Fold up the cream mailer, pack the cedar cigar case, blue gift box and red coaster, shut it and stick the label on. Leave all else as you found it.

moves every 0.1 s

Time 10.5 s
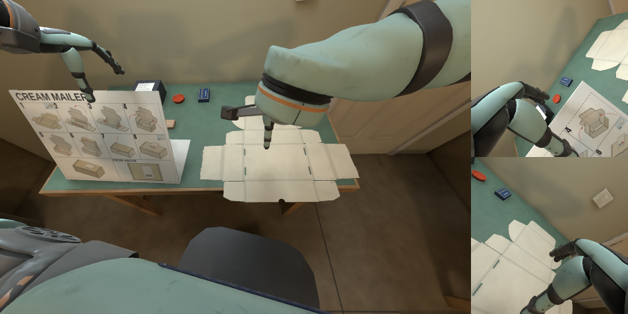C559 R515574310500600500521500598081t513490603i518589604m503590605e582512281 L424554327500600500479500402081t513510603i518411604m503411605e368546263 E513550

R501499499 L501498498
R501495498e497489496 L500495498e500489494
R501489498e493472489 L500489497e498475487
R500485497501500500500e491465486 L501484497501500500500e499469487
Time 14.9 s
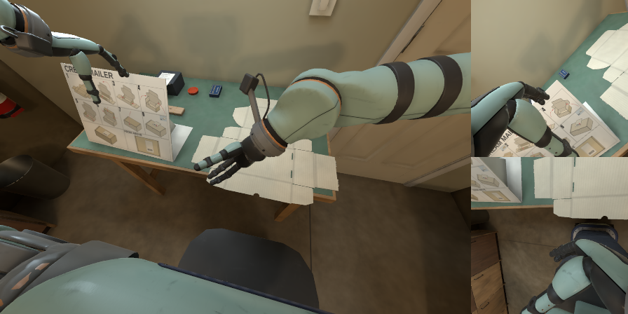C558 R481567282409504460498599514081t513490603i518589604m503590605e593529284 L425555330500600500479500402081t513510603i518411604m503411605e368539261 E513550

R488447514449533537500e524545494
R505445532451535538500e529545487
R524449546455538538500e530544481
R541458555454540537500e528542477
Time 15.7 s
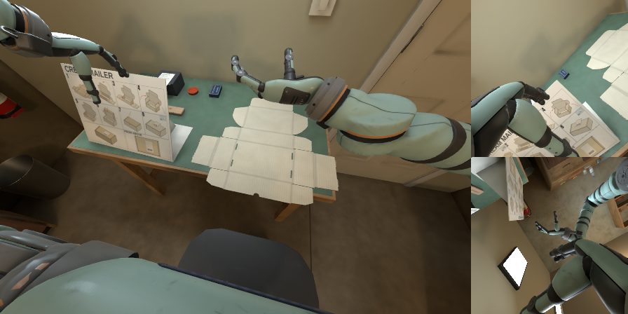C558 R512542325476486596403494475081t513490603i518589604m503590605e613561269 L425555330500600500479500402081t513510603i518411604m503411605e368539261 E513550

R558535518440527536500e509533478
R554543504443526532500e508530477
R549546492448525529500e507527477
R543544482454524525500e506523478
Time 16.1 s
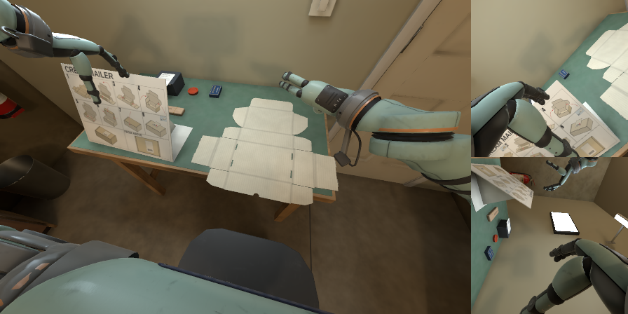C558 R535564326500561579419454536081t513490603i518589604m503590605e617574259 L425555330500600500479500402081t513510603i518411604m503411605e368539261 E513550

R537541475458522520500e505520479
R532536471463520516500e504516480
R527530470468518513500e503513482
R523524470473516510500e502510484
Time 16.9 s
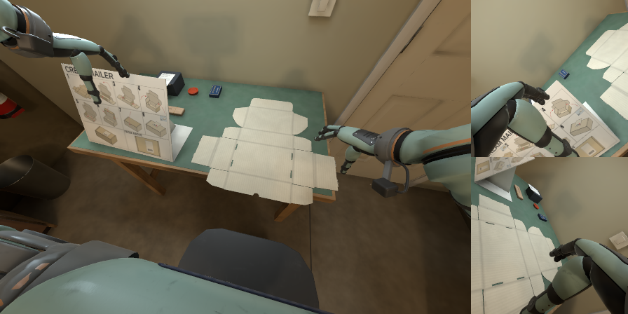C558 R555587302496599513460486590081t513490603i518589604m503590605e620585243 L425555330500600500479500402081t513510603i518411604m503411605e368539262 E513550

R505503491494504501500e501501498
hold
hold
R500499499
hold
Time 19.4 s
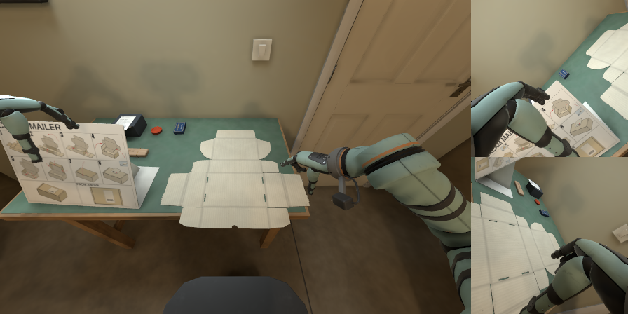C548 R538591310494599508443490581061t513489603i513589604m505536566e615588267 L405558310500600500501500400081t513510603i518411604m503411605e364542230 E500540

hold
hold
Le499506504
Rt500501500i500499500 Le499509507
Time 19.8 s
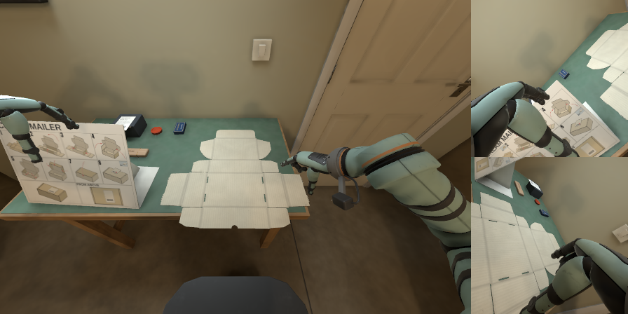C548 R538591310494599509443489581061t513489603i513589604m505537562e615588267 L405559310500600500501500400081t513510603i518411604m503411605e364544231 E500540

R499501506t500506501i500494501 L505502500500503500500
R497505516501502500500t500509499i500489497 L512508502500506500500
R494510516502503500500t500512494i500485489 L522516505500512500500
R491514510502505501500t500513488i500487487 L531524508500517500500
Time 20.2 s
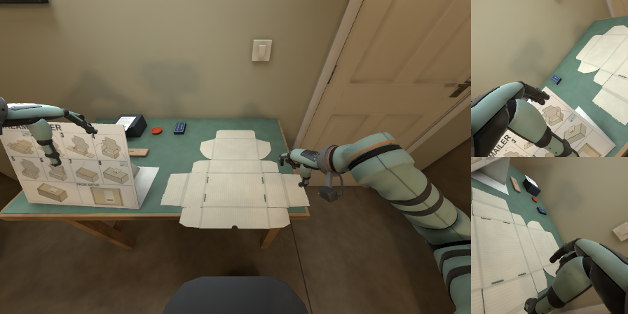C548 R536595316494599510446488583040t513502601i513573598m505537562e611592269 L412565312500600500487500401081t513510603i518411604m503410605e364544233 E500540

R490515504503506501500t500511490i500495494 L534526509501519500500e504485510
R490515502503505501500t500508498i500495499m500500499 L532525508501518499500e504488513
R489515501503505501500t500500498i500499498m501500500e484522497 L531525508501518498500e501512524
R487516500503505501500t500502498i500498499 L534527510501520499500e500541538
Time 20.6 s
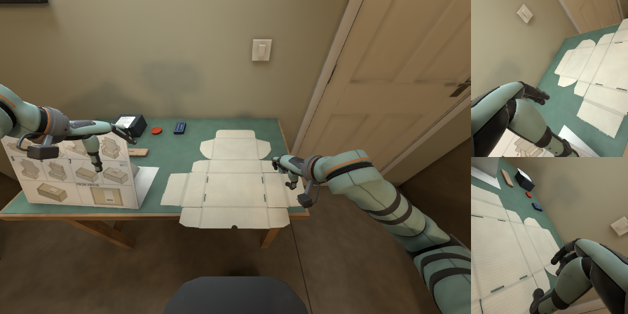C548 R531602317494599514453484587030t513510594i513567593m505537562e605600268 L426577316500600500460500408081t513510603i518411604m503410605e365541240 E500540

R485517499503505501500t500508497i501493498m500500498 L538529511501521499500e506552545
R485518498503505501500t500499498i500501499m500500501 L539529511501521499500
R486517495503506502500t500498498m500500501 L538529510501521499500
R487518492503506502500 L538530509500521499500
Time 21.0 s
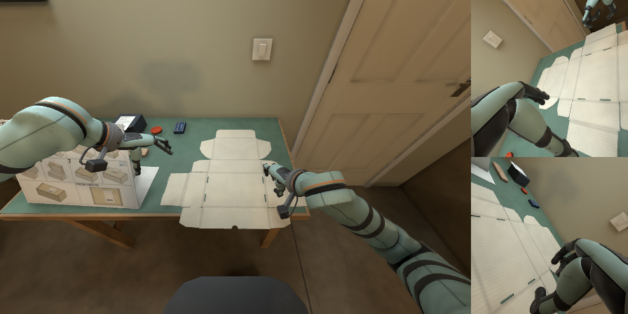C548 R525611316493598519461480590029t513511591i513568592m505537562e598608265 L443590321501600500433501426081t513510603i518411604m503410605e370562257 E500540

R487517490503506501500 L538529510501521500500
R487517488503506501500 L538529510501521500500
R488518486503505501500 L538529510501521499500
R489518484503505501500 L537530510501521499500
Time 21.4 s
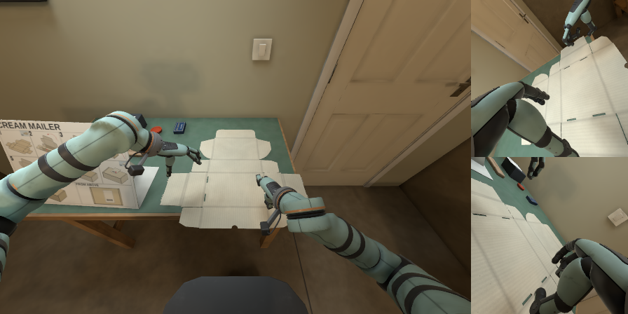C548 R519619311494597524469475592030t513510591i513569592m505537562e592616258 L459604326501600500413501452081t513510603i518411604m503410605e381577271 E500540

R491517481502505501500 L537530510501521500500e535531522
R493517478502506501500 L537529510501520500500
R496518477503506501500 L537529510500520499500
R499518476503505501500 L536530510500520499500
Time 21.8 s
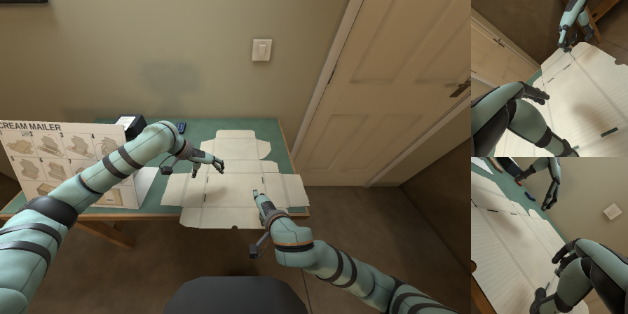C548 R516628302495596528478471593030t513510591i513569592m505537562e589622248 L475618332501600499402501482081t513510603i518411604m503410605e397589281 E500540

R501516478502505501500 L533526510501518500500
R501511485502504501500 L524519507501513500500
R500507491 L515511504501508499500
L506504501501504499500
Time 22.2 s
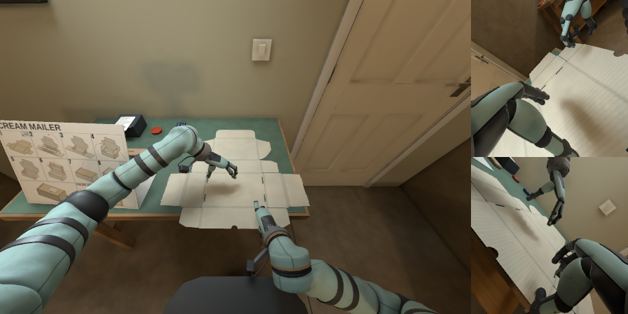C548 R516633296495595531483469593030t513510591i513569592m505537562e590624240 L485626335502600499400502500081t513510603i518411604m503410605e409593287 E500540

L501500499501501500500
hold
hold
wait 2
R500498499 L499497499
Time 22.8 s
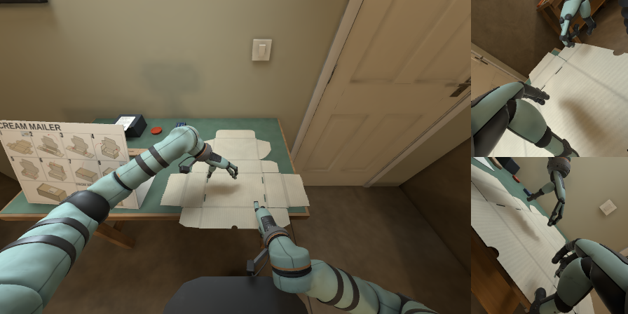C548 R516633296495595530483469593030t513510591i513569592m505537562e590623240 L485626335502600500400502500081t513510603i518411604m503410605e410593287 E500540

hold
hold
hold
R500500500500501500500 L500506499
R499502500 L500515500
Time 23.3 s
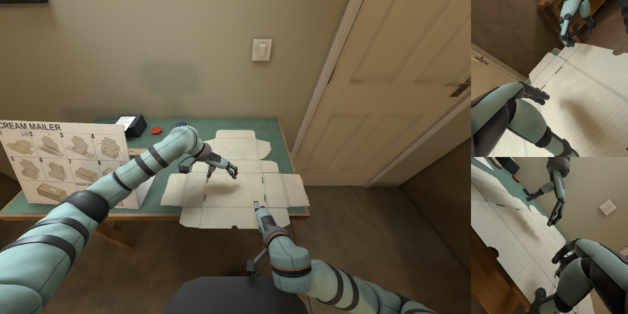C548 R516633297495595530483469594030t513510591i513569592m505537562e589624240 L485627335502600500400502500081t513510603i518411604m503410605e410594286 E500540

R499505501 L500521500
R499506501500500501500 L500522500
R500506500 L500517500
R500505499 L500511499
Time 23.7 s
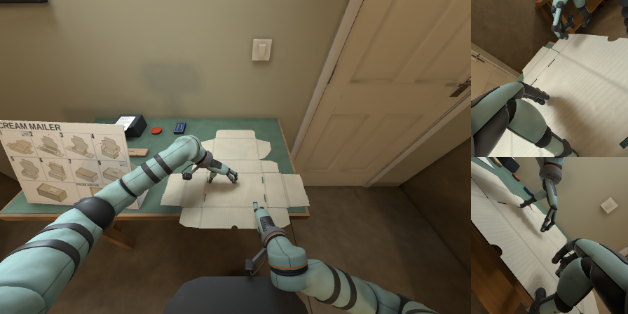C548 R516636297494595530484469594030t513510591i513569592m505537562e590623240 L485637335502600500400502500081t513510603i518411604m503410605e412598284 E500540

R500503499e502498504 L500505499
R500502499 L500502499
hold
hold
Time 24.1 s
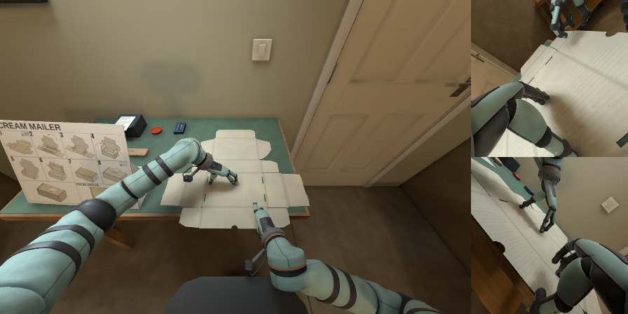C548 R516637297494595530484469594030t513510591i513569592m505537562e591623240 L485638335502600500400502500081t513510603i518411604m503411605e412599284 E500540

hold
L500501499
L500503499
L500506499
R500499500 L500507499
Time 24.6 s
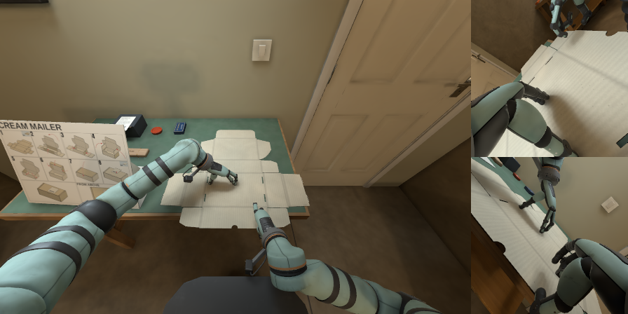C548 R516637297494595530484469594030t513510591i513569592m505537562e591623241 L485639336503600501400503500081t513511603i518411604m503411605e412599284 E500540

L500508499
Lm500499501
hold
L499507500t501498501
hold
R500501500 L499508499m500498502
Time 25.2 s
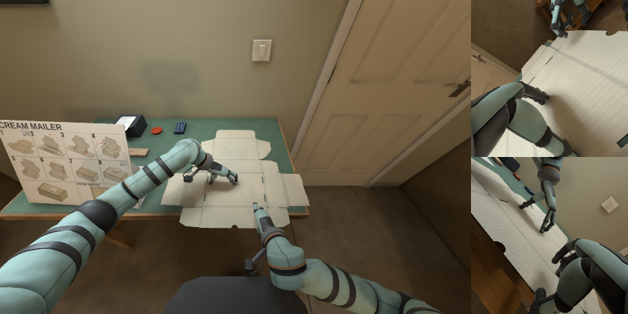C548 R516637298494595530484469594030t513510591i513569592m505537562e591623241 L485639336503600501400503500081t513512603i518411604m504411604e412599284 E500540

R501506501500500499500 L499510499t500498501
R501508502
R501506502 Lt500497501
R501502504 Lm499498501
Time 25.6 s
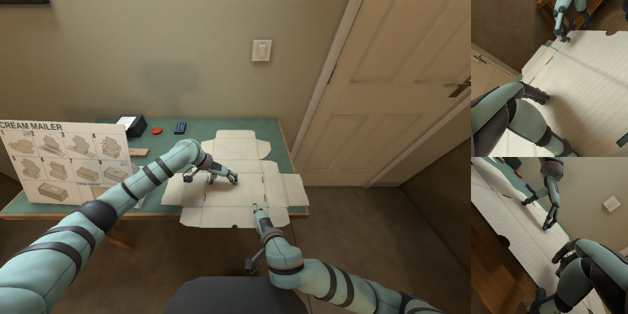C548 R516641299495595531483469594030t513510591i513569592m505537562e592623242 L485639336504600501400504500081t513511603i518411604m504411605e412600284 E500540

R500500508
R500499508
hold
R501498504
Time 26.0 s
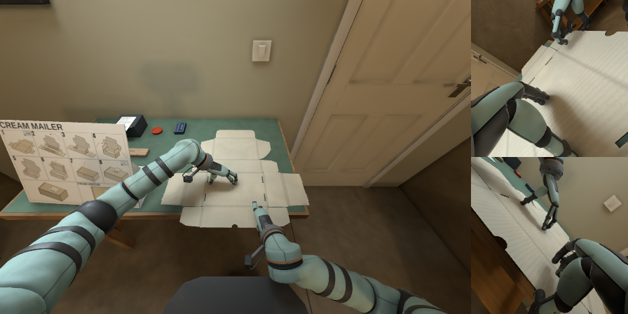C548 R516641301495595530483469594032t514508591i513569592m505537562e592622243 L485639336504600501400504500081t512511603i518411604m503411605e412600285 E500540

R501496503t499502500
R500494503 Lt501497501
R500493503t499503499
R500490504e499499505 Lt501497501
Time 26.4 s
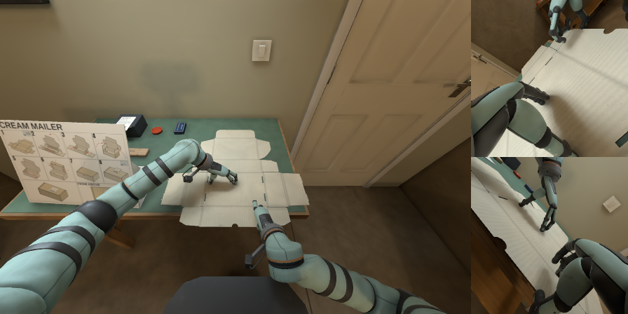C548 R516638301495595530483469594032t513508591i513569592m505537562e591623243 L485639336504600501400504500081t512511603i518411604m503410605e412600285 E500540

R500488505t499504499e498499507
R500486506 Lm501498501
R500484508t500504498
R500482510t500504498 Lt502496501
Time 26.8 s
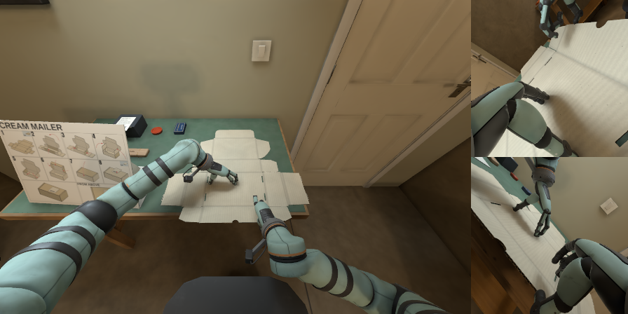C548 R516633303495595530483469594031t512509592i513569592m505537562e589623245 L485639336503600501400503500081t512511603i518411604m503408605e412600285 E500540

R499482512
R499483514t500504498 Lm501501501
R500485516t500504498
R500487518e495497516 L499511499m502502502
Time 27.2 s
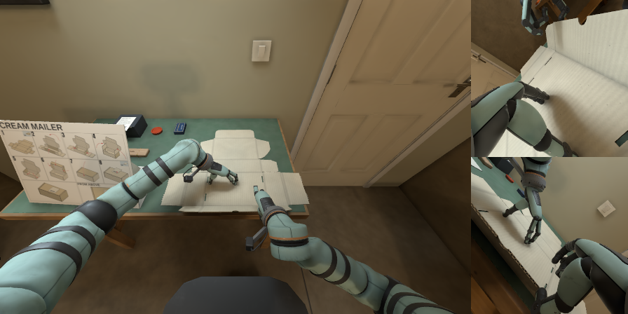C548 R516626308495595530483469594029t512511590i513569592m505537562e586623249 L485639336503600501400503500081t512511603i518411604m503408605e412600285 E500540

R500489521e496496518 Lt502495502m502503502
R500491523e496495518
R500495524t501501499e498494517 Lm502504502
R500500524t501500499e501493515
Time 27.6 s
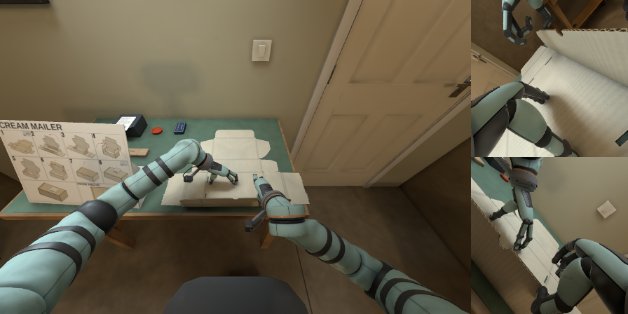C548 R516623318495595530483469594027t513513590i513569592m505537562e585621257 L485639336504600501400504499081t513511603i518411604m503408605e412600285 E500540

R500503523 Lm501505502
R500506521t500498500 Lm501505501
R500508520 Lm501506501
R500509519t500497500
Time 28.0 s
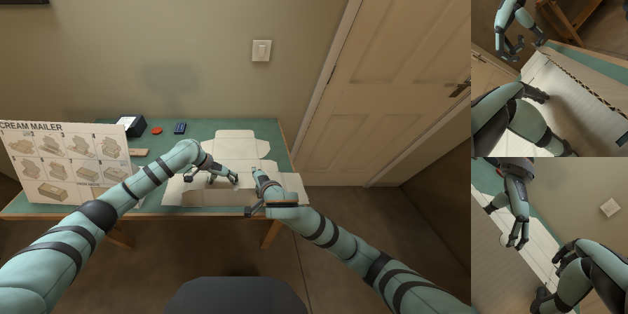C548 R516626327495595530483469594029t513512590i513569592m505537562e585618262 L485639336503600501400503499081t513511603i518411604m503408604e412600285 E500540

R501512517 Lt501494502m502507502
R501510513
hold
Rt499498500 Lm502508503
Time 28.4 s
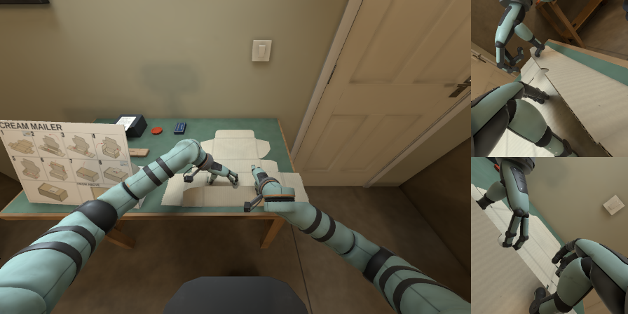C548 R516629331495595530484469594030t514510591i513569592m505537562e586617264 L485639336503600501400503499081t513511603i518411604m503408605e412599285 E500540

hold
Lm502509503
R501494498t500494503i499505505
R503481495t499487510i499511512e501498503 Lm502510502
R507474490500496499500t497483512i500515512e508494504 Lt501493502
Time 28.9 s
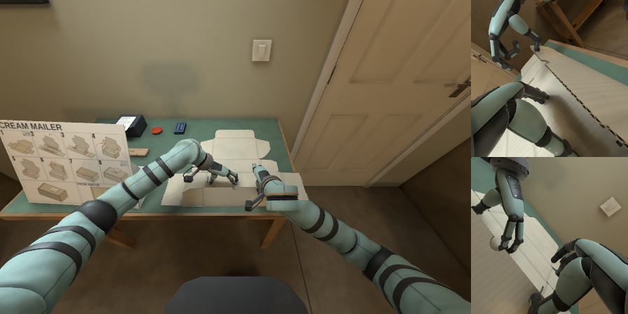C548 R517624329495595530483469594045t514500598i512578601m505537562e586617264 L485639336504600501400504499081t513511603i518411604m504408605e412600284 E500540

R513476485499489496500t497484507i501512507 Lm501511502
R518483482498482493500t496491501
R522491480497477491500t501498500i500503499
R524495480496474490500t502502501i500502499 Lm501511503
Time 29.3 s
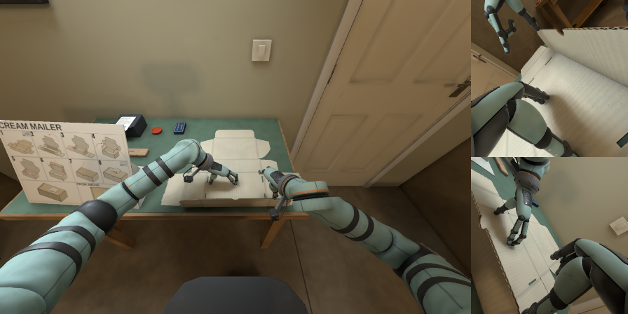C548 R525618321498596526454476585060t512489602i513586605m505537562e599609264 L485639336503600501400503499081t513512603i518411604m503409605e412600284 E500540

R524497479496473490500t501501501i500503499
R524497479496473491500 Lt501491503m501512503
R524498479495473490500
R524498478495473490500
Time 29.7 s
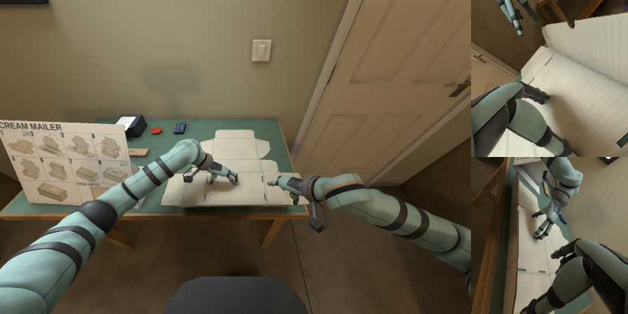C548 R535617313502598522424488564061t512489603i513588604m505537562e618591260 L485639336504600501400504500081t513511603i518411604m503409605e412600284 E500540

R524497478496473490500
R524498479496473490500 Lm502513503
R523498479495473490500 Lt501491503
R522499480496474490500e512471489 Lm502513502
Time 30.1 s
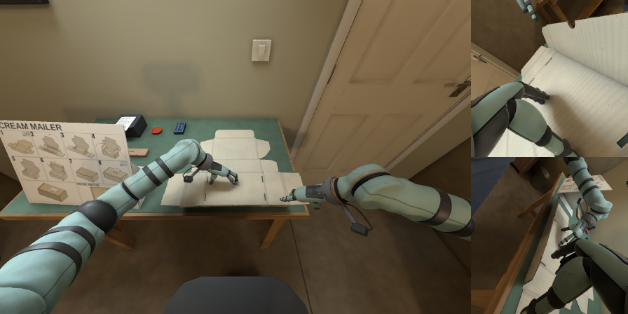C548 R547617302510598519403505524061t512489603i513589604m505537562e627572254 L485639336504600501400504500081t513511603i518411604m504409605e412600284 E500540

R520503481498476491500
R515513486503483493500 Lm501514502
R506526494511491496500
R499533500515497498500 Lt500490503
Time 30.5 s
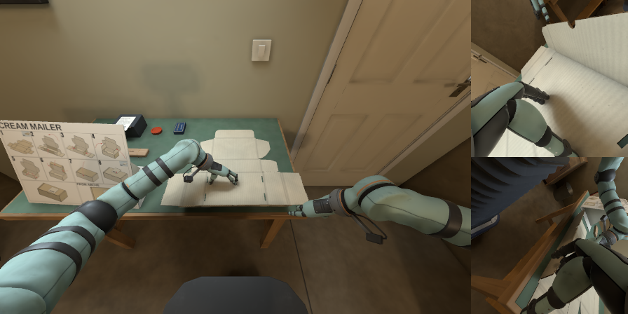C548 R552625299513594531401512504061t512489603i513589604m505537562e630570248 L485639336504600501400504500081t513512603i518411604m503409605e412600284 E500540

R497532504514499499500
R498528508511500499500
R499522512507500499500 Lm502514502
R500511517502500500500 Lt501489503
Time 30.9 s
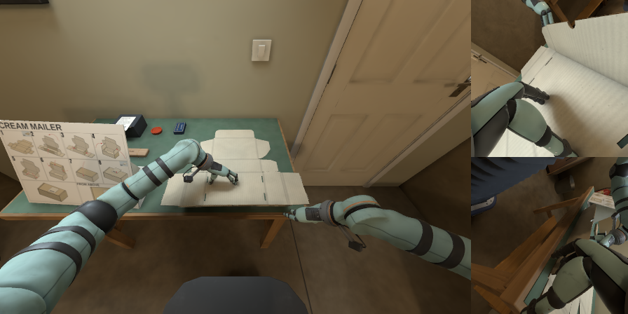C548 R552636304514589544401512506061t512489603i513589604m505537562e627582243 L485639336504600501400504499081t513511603i518411604m503409605e412600284 E500540

R501497523497500500500 Lm502515502
R500489527492500500500
R495486529488500500500e490496536
R488486527486500500500
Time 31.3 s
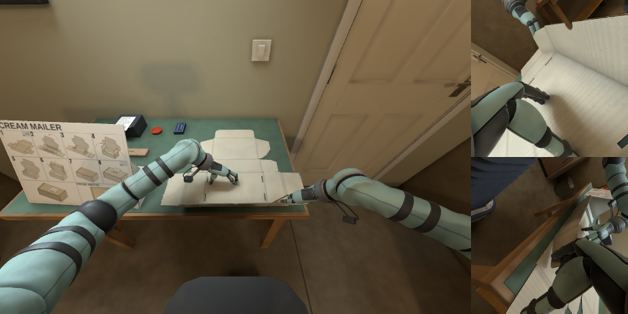C548 R551632315513594531401513504061t512489603i513589604m505537562e624581255 L485639336504600501400504499081t513512603i518411604m504409605e412600284 E500540

R481486524485500500500 Lt501488503
R476488520485500500500
R472491515486500500500 Lm501515503
R470495509488500500500i499502499 Lm501516503
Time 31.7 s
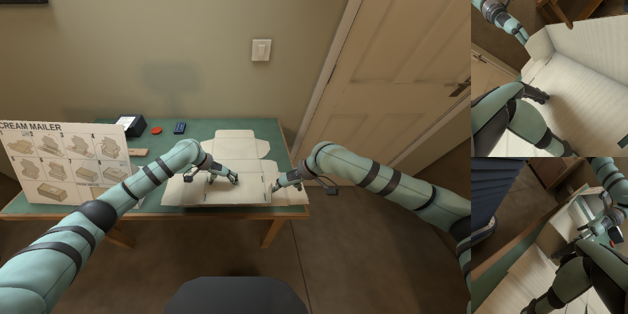C548 R540629322514599510401514500060t512489603i513588604m505537562e614581272 L485639336504600501400504499081t513511603i518411604m504409605e412599284 E500540

R470498502490501500500 Lt500487503
R471502495493501500500i499503499
R472505489496500500500 L498511498
R477506486i500505498 Lm501517502
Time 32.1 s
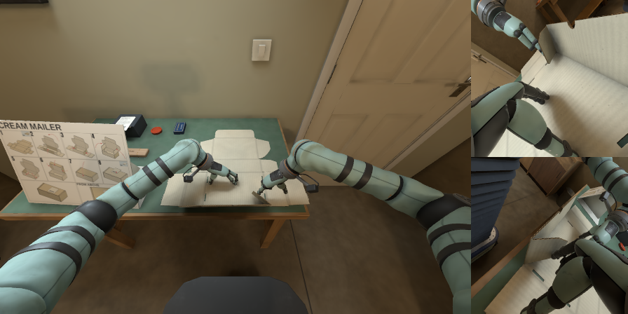C548 R528630318514599500401514499061t512489603i512588604m505537562e606583281 L485639336504600501400504499081t513511603i518411604m503409605e412599284 E500540

R483506486
R490505489i501503499
Lt500487503
R499499499 Lm501518502
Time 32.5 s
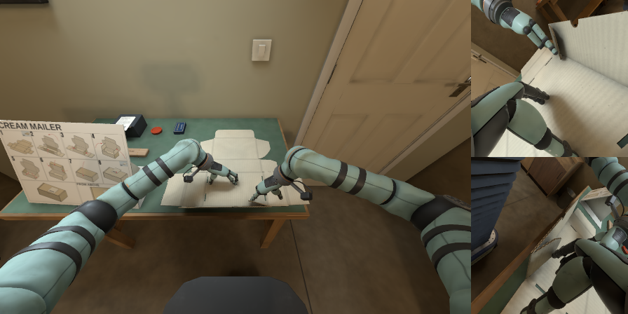C548 R525632315514599500401514500062t512489603i512591603m505537562e604585281 L485639336504600501400504500081t513511603i518411604m503409605e412599284 E500540

hold
Lt500486503
Ri501500500
Ri501499500
R499500501 Lm502518502
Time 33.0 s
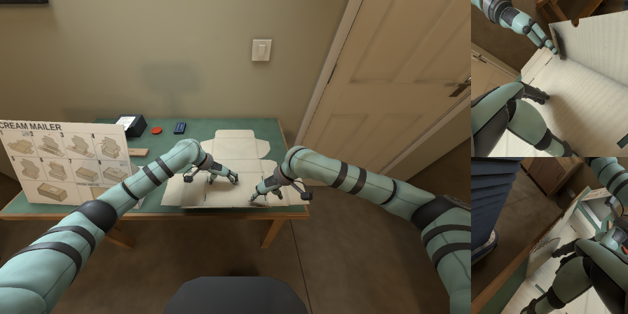C548 R525632315514599500401514500062t512489603i513590603m505537562e604585281 L485639336504600501400504500081t513511603i518411604m503409605e412599284 E500540

hold
Ri500499501 Lt500485504m502519502
hold
hold
